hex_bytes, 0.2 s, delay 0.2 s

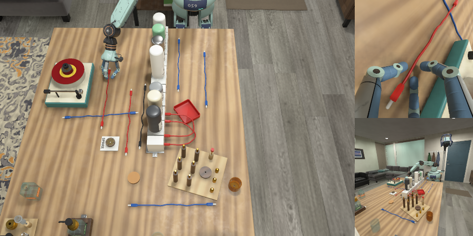R -396 1447 1110, -15 74 -66, -92 -35 -18, 27, tips 0 -21 146, 19 11 146, -19 11 146. Base. Camera 1469, 0 87 50, 100 0 0

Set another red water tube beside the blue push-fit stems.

7EF7F3813800800800E388008267FE7E57F28028217F3801800800800
